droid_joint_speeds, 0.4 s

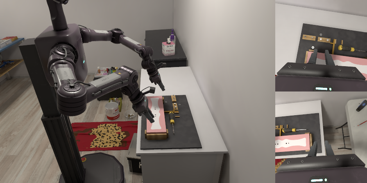R joints 64 77 -77 126 -67 -34 -39, 453 -303 225, 45 -8 -89, -17 -99 0, 26. L joints 76 30 -95 84 -57 -30 -50, 606 96 163, 45 -5 -89, -12 -99 -1, 26. Torso joints 808. Base. Camera 320 -1122 863, 8 86 -50, 99 -13 -7

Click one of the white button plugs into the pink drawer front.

[0.00, 0.00, 0.00, 0.01, 0.00, 0.00, 0.00, 0.77, -0.19, -0.55, -0.14, -1.23, 0.46, 0.47, -0.65, 0.76, 0.000, 0.000, 0.000, 0.000]
